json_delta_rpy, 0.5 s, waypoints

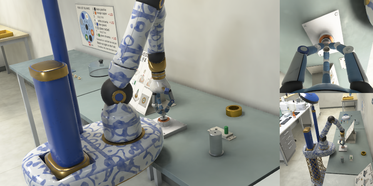R 340 134 93, 0 -2 -100, -66 75 -2, 16, tips 0 -16 146, 14 8 147, -15 8 146. Base. Camera -465 -1018 715, 49 80 -35, 82 -55 -12

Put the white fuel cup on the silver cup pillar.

{"arm": {"position": {"x": 0.0, "y": 0.0, "z": 0.1}, "grip": 0.14, "thumb": {"thumb_x": 0.0, "thumb_y": -2.6, "thumb_z": 0.3}, "index": {"index_x": 2.4, "index_y": 1.4, "index_z": 0.2}, "middle": {"middle_x": -1.6, "middle_y": 1.2, "middle_z": 0.5}}, "base": {"forward": 0.2, "left": -0.1, "turn_left": 0.0}}
